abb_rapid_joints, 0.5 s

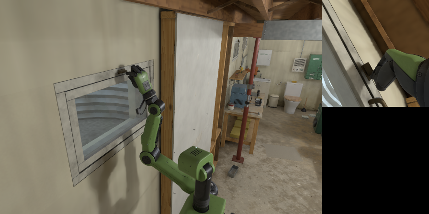R joints 111 -6 84 -46 -32, 473 -108 2067, 88 -21 43, -32 42 85, 0, tips 21 42 81, 21 31 116, 6 43 74, -10 40 66. Torso joints 925. Camera -94 646 2239, 43 -83 -36, -89 -46 0
MoveAbsJ [111.5,-6.5,83.8,-46.3,-31.5], vmax, fine, tool0;
g_MoveTo 0.0;
Set_thumb [21.3,42.3,80.8];
Set_index [20.6,30.7,115.8];
Set_middle [5.8,43.3,74.3];
Set_ring [-10.0,40.0,65.9];
Set_torso [924.9];

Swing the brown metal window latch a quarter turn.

MoveAbsJ [109.8,-6.5,85.9,-46.5,-31.3], vmax, fine, tool0;
Set_thumb [21.5,44.3,80.9];
Set_index [15.9,56.8,126.2];
Set_middle [5.8,43.3,74.2];
Set_ring [-10.0,40.0,66.2];
